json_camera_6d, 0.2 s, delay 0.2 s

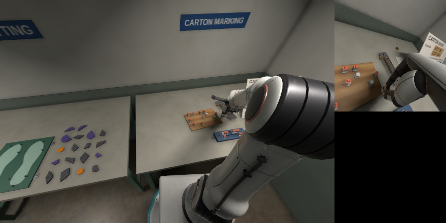R 392 19 825, 0 66 75, 54 -63 56, 2, tips 21 49 176, 23 79 178, 9 64 90, -14 60 79, -31 59 72. Base. Camera 729, 0 -67 -74
{"arm": {"position": [0.392, 0.019, 0.825], "rotation": [-0.841, -0.407, 0.358, 0.542, -0.630, 0.556], "gripper": 0.002, "thumb": [0.021, 0.049, 0.176], "index": [0.023, 0.079, 0.178], "middle": [0.009, 0.064, 0.090], "ring": [-0.014, 0.060, 0.079], "little": [-0.031, 0.059, 0.072]}, "base": [0.000, 0.000, 0.000]}

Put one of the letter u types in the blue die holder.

{"arm": {"position": [0.415, 0.050, 0.798], "rotation": [-0.660, -0.554, 0.508, 0.752, -0.496, 0.435], "gripper": 0.000, "thumb": [0.022, 0.057, 0.174], "index": [0.024, 0.071, 0.175], "middle": [0.009, 0.063, 0.090], "ring": [-0.015, 0.060, 0.079], "little": [-0.030, 0.059, 0.072]}, "base": [0.000, 0.000, 0.000]}
